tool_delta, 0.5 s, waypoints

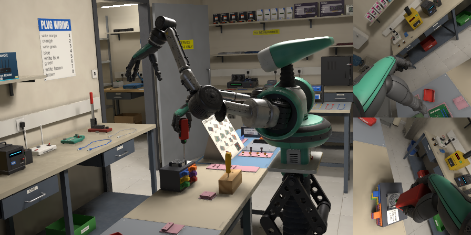R 9 461 2200, 1 100 3, -91 2 -41, 35, tips 16 21 124, 22 71 125, 5 72 125, -12 63 121, -28 67 109. L -126 138 1665, 0 100 0, 92 0 -40, 96, tips 15 12 123, 21 -106 124, 4 -106 125, -13 -107 122, -28 -104 102. Base. Camera 763, -1 18 98, 100 6 0

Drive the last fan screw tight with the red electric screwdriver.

R499499503500500503485t507555470i498465485m500480493r501499500l500500500 L500500500 B500500500
